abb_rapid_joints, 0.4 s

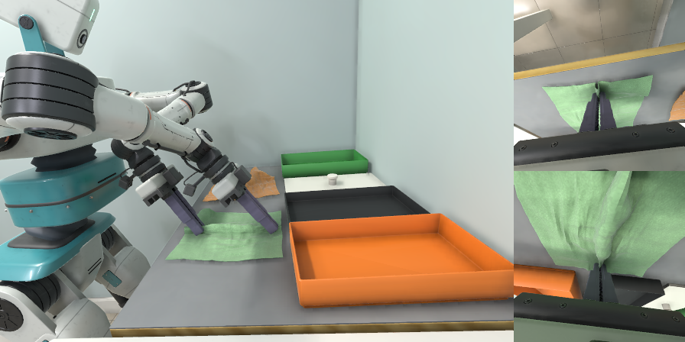R joints 96 23 -115 102 -129 66 -84, 572 -83 18, 59 -2 -80, 3 100 0, 2. L joints 93 -4 -106 110 -121 87 -62, 390 -74 18, 51 -1 -86, 2 100 0, 4. Torso joints 294. Base. Camera 598 -652 330, -8 95 -29, 99 6 -9
T_ROB_R: MoveAbsJ [96.4,22.7,-114.8,102.3,-128.6,65.8,-83.8], vmax, fine, tool0;
T_ROB_R: g_MoveTo 2.2;
T_ROB_L: MoveAbsJ [92.6,-4.0,-106.4,109.7,-121.2,86.5,-62.5], vmax, fine, tool0;
T_ROB_L: g_MoveTo 4.4;
Set_torso [293.6];
Set_base [0.0,0.0,0.0];

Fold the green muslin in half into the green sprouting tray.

T_ROB_R: MoveAbsJ [98.2,23.3,-113.7,103.0,-125.9,66.6,-85.4], vmax, fine, tool0;
T_ROB_R: g_MoveTo 0.0;
T_ROB_L: MoveAbsJ [94.2,-3.4,-104.5,110.7,-119.0,87.5,-63.2], vmax, fine, tool0;
T_ROB_L: g_MoveTo 6.7;
Set_base [-0.1,0.0,0.0];
